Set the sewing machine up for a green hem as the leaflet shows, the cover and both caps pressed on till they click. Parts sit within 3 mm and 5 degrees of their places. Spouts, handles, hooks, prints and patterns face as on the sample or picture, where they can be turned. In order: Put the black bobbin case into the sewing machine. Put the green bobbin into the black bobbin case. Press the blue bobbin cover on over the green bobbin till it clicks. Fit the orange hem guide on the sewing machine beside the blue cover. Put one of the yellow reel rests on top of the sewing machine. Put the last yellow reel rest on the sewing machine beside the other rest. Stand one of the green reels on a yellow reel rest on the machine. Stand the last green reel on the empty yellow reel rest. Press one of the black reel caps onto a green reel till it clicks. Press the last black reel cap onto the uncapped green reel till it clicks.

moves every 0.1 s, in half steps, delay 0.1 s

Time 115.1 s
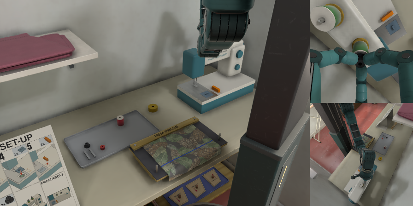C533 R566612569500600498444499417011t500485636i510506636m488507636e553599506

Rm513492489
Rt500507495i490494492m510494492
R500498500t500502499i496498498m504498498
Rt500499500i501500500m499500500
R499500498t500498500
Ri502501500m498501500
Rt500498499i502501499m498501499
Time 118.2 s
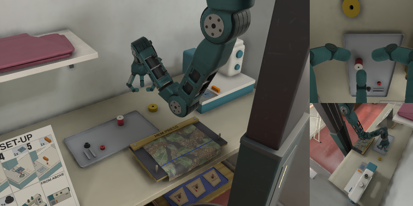C533 R481655507499600501512501401038t500472637i523514637m476514637e526633453

R428550425498480501500
R426546426498480501500
R423544426498480501500
R422542427498482501500
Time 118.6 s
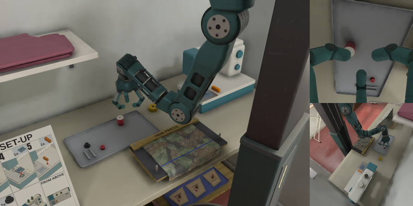C533 R465665491499600500527500404038t500472637i523514637m476514637e524634446

R419538427500482500500
R416534429500484500500
R414532431498484501500
R413532432498486501500
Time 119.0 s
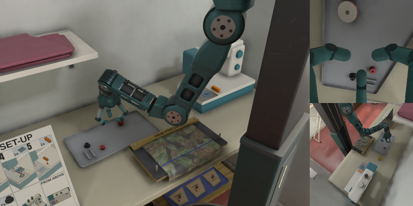C533 R448673476500600500538500408038t500472637i523514637m476514637e516632443

R413532432500486500500
R421532438500488500500
R431532448498490501500
R452530464498494501500
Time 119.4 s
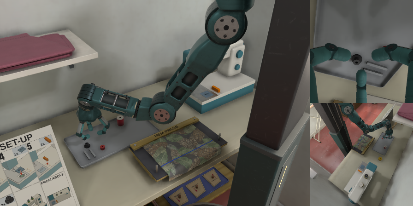C533 R431680463501600500547500412038t500472637i523514637m476514637e504626439

R473524480
R491514492501498502500
hold
hold
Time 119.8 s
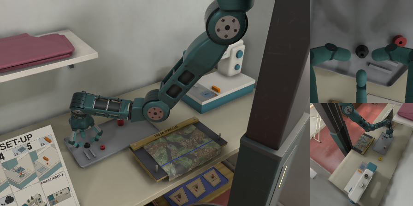C533 R427683460500600500548500412038t500472637i523514637m476514637e501625438

hold
R501508502t500504500i497498500m502499500
R504516502t500506500i495497500m504497500
R504522502
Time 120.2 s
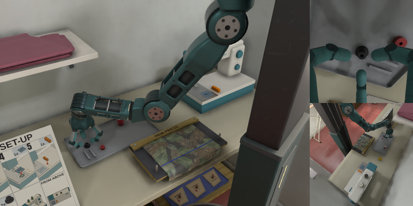C533 R428685461500600500548500412033t500476637i521512637m478513637e502625438

R501524502498500501500t500504500i495497500m504497500
R500518500t500503500i495497500m504497500
R500510500t500503500i495497500m504497500
Rt500503500i495497500m504497500
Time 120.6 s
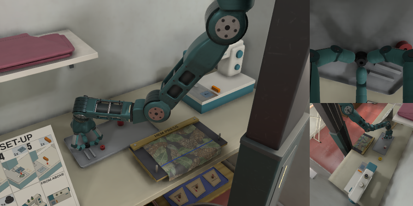C533 R428689461500600500548500412022t500480637i515509637m483510637e502625439

Rt500504500i495497500m504497500
Rt500504500i495497500m504497500
Rt500504500i495497500m505497500
Ri500500499m500500499
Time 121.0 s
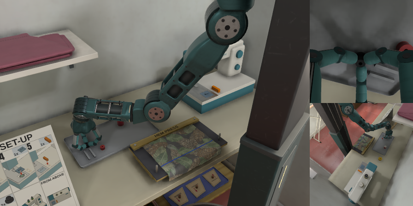C533 R428689461499600500548500412013t500484637i511506638m487508638e502625439

Rt500502498i495497496m504498497
Rt500505495i491495492m508495493
Rt500507494i488493491m512493491
R500498500i490494492m511494492
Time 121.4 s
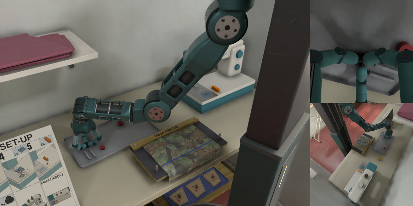C533 R428689461500600500548500412011t500486635i510506636m487507636e502625439

R500488500t500506496
R503476503
R514472514500504500500
R531470529500506500500
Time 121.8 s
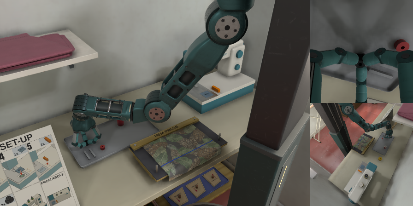C533 R429685462499600500547500412011t500486635i510506636m487507636e503626439

R551468549500512500500
R568468566500516500500
R579468580500520500500
R584466586502524499500
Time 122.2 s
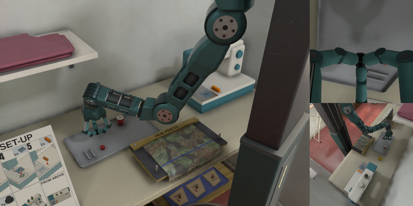C533 R442678475499600500537500407011t500486635i510506636m487507636e513630443

R587464589502528499500
R585464588500528500500
R583462588500530500500
R581458589500530497500
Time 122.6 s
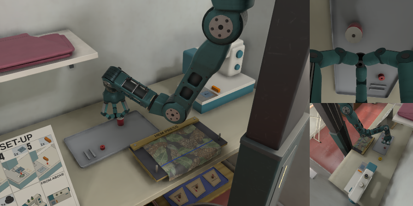C533 R460670493498600500517500402011t500486635i510506636m487507636e520633448

R578452591500532497500
R575448591502532499500
R573446588502534499500
R573444588502534499500
